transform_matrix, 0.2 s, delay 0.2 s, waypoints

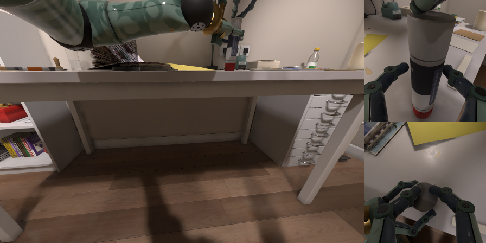R 555 211 895, 28 66 -70, 91 -40 -2, 7, tips 0 -9 97, 0 8 96. L 551 212 836, 98 -12 -15, -12 -99 0, 34, tips 0 23 97, 0 -22 97. Head 39 23. Camera 119 59 754, 72 58 -39, 63 -78 0
right matrix: 0.297 0.914 0.276 0.555 0.635 -0.405 0.658 0.211 0.714 -0.020 -0.700 0.895; gripper: 0.007; thumb: 0.000 -0.009 0.097; index: 0.000 0.008 0.096
left matrix: 0.153 -0.124 0.980 0.551 -0.019 -0.992 -0.122 0.212 0.988 0.000 -0.155 0.836; gripper: 0.034; thumb: 0.000 0.023 0.097; index: 0.000 -0.022 0.097
head: 0.676 0.400

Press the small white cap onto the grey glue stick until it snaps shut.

right matrix: 0.300 0.914 0.274 0.556 0.637 -0.406 0.655 0.212 0.710 -0.022 -0.704 0.880; index: 0.000 0.009 0.098
left matrix: 0.152 -0.124 0.981 0.550 -0.021 -0.992 -0.122 0.211 0.988 -0.002 -0.153 0.836; index: 0.000 -0.023 0.097
